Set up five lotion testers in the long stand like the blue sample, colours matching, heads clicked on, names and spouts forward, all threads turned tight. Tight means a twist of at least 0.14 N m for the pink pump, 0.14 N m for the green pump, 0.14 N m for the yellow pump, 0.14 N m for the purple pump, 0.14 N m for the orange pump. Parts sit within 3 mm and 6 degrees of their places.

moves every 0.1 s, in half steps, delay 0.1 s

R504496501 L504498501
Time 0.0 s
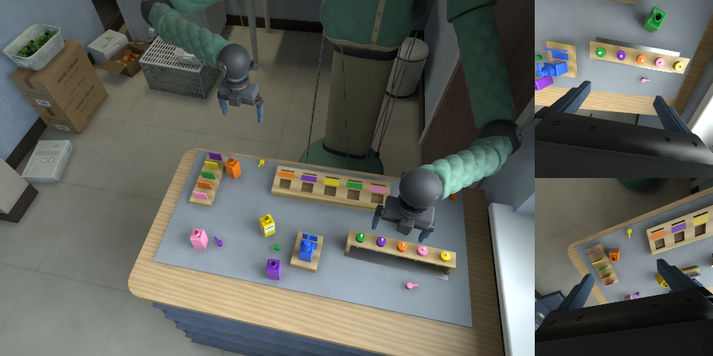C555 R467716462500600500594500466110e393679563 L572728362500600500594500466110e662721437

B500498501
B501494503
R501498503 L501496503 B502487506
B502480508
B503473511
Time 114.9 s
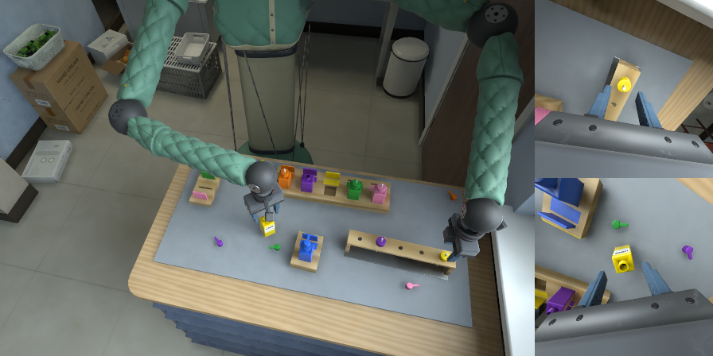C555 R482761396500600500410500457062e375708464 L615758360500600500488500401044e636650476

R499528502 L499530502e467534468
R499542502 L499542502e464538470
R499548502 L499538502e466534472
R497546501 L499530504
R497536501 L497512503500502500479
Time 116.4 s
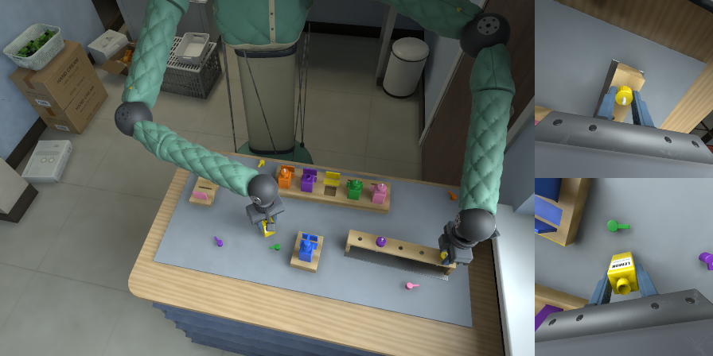C555 R482776396500600500409500458039e377713467 L616769360499600500488500401027e633655474

R500480504500498500500 L499448504
R504462506500492500500 L499440504
R518446515500474500500 L499436504e490486488
R535442526500452500500 L499440504e487482489
R557444536500428500500 L497442501500498500500
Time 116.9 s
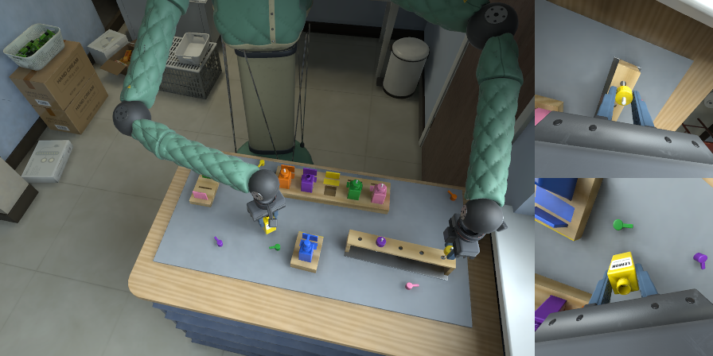C555 R484770397500600500413500450039e377711465 L616757360500600500488500401027e637649476

R569450543500412500500 L494446504500494500500
R578456548500402500500e554470465 L483450517501482498500
R578456548500400500500e558470466 L470446529501466498500
R577458550500400500500 L451438546500444500500
R573458551500400500500 L436432557500428500500e510464514
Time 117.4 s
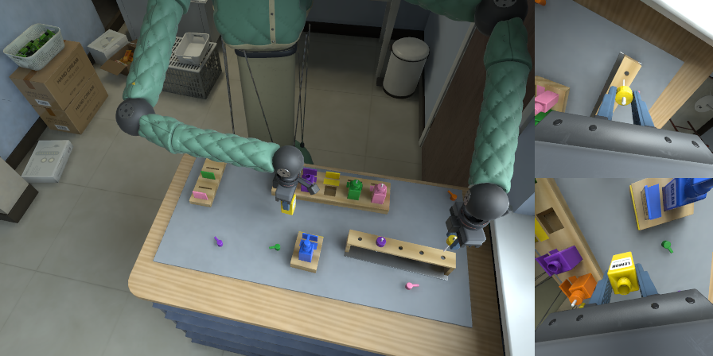C555 R503758408500600500476500403039e385701457 L613744363500600500502500400027e640641480

R575460551500402500500 L429432565500418500500e508460514
R574460549502404501500 L425432568502414501500e505464510
R569462543502408501500 L431444564502418501500e504478508
R573462544501406498500 L433456558502424501500e500480504
R566480542501414498500 L445484550502436501500
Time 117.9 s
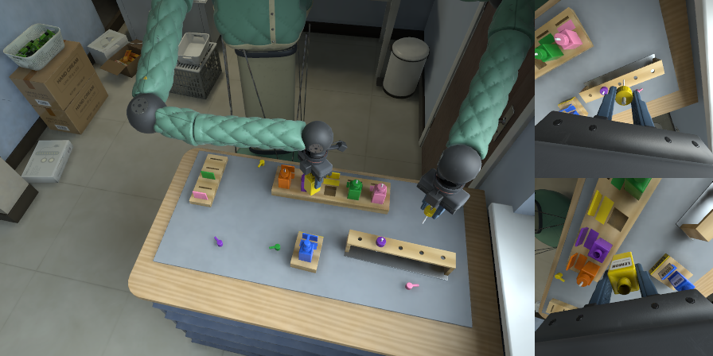C555 R523748420499600500561500421039e400690450 L595727379500600499567499426027e646630489

R557502536500426500500 L455512541502448501500
R543536529500442500500 L471540527500464500500
R532562523500456500500 L481558516500480500500e481526471
R518576515500472500500 L489554511500490500500e482522474
R507572509500486500500 L493536506
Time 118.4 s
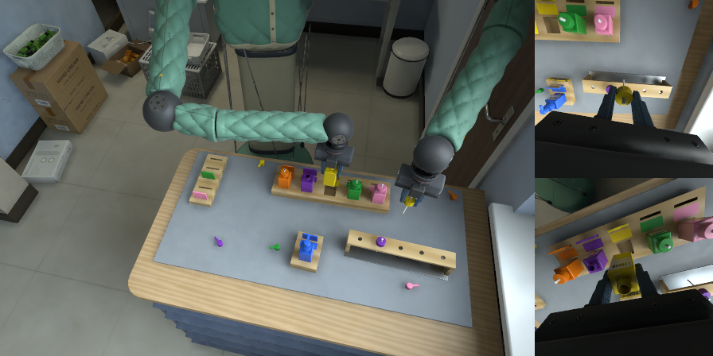C555 R537754429500600500596501471039e412688448 L585733388500600500591500460027e647630489

R500556506 L497516503
R498538506
R499516504
hold
hold
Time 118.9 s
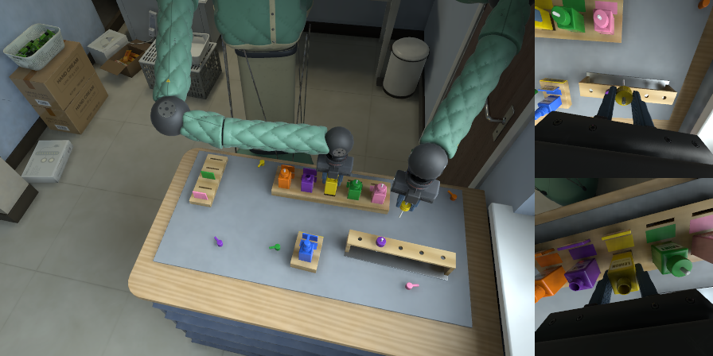C555 R538767430499600500597501477039e415694450 L585739388500600500592500461027e646632488

hold
R497504501
R499512502
R499518502
R499518502
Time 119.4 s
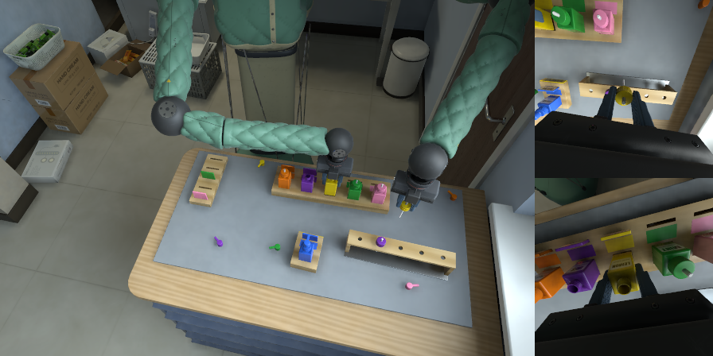C555 R539769430499600500597501477039e415695450 L585739388500600500592500461027e646632488

R497516503
R497512503
R497508501
R499504502498500499515
hold
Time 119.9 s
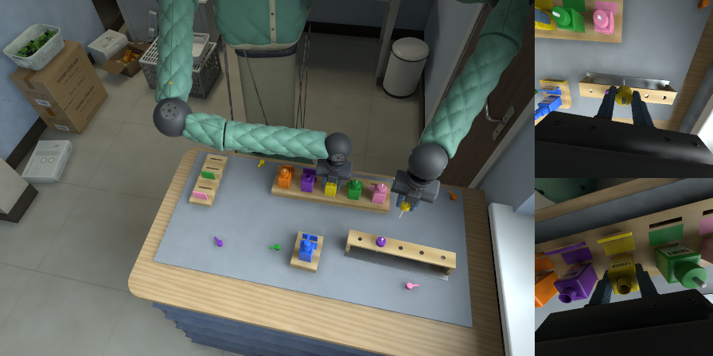C555 R538774430499600500597501477039e415697451 L585739388500600500592500461027e646632488

hold
hold
hold
hold
R497478503
R497458503e505494498
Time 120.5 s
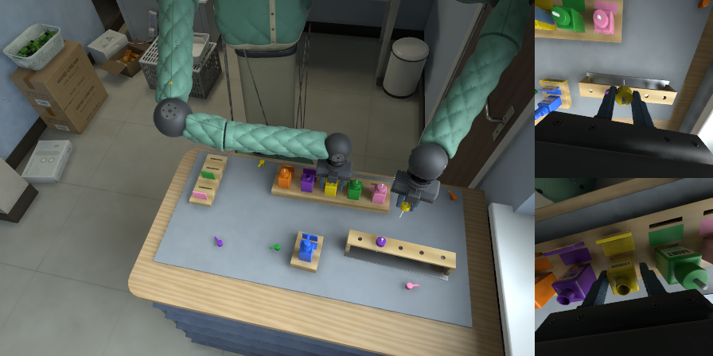C555 R539774430500600500597500477054e415697451 L585739388500600500592500461027e646632488

R497428501
R497406503
R491392501500502500500
R481396499500504500500
R468418494500508500500
